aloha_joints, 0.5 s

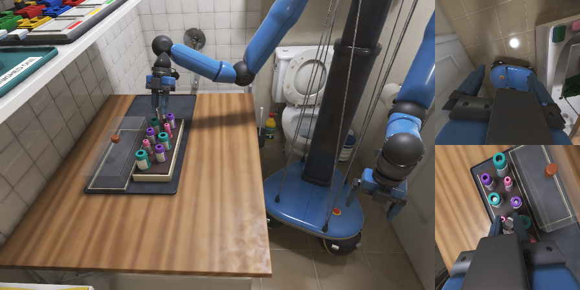R joints 54 26 95 28 -106 -54, 473 -585 163, 49 10 -86, 20 -98 0, 25. L joints -9 15 98 0 -113 9, 510 150 55, 0 0 -100, 0 -100 0, 94. Torso joints 668. Camera 1078 -10 683, -66 -37 -66, -46 89 -4
[-0.152, 0.257, 1.708, 0.000, -1.965, 0.152, 1.00, 0.945, 0.455, 1.666, 0.496, -1.849, -0.943, 0.27, 0.668]

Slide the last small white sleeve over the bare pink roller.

[-0.152, 0.257, 1.709, 0.000, -1.965, 0.152, 1.00, 0.923, 0.441, 1.667, 0.519, -1.878, -1.026, 0.24, 0.668]
